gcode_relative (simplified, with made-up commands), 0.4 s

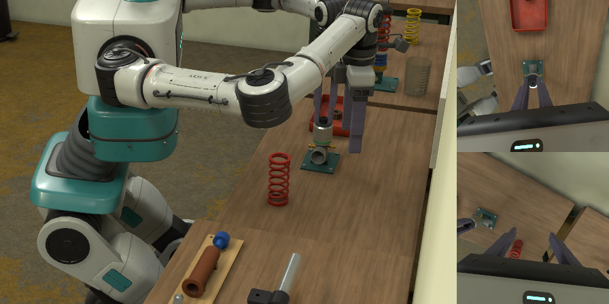R 506 -184 200, 0 0 -100, 0 -100 0, 90. L 480 51 126, 0 0 -100, 98 -19 0, 20. Base. Camera 249 -1573 932, 0 87 -49, 100 0 0

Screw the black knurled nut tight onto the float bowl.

T2 G91 G1 X-0.2 Y0.0 Z-3.2 A0.1 B-0.4 C-30.5 S14.0
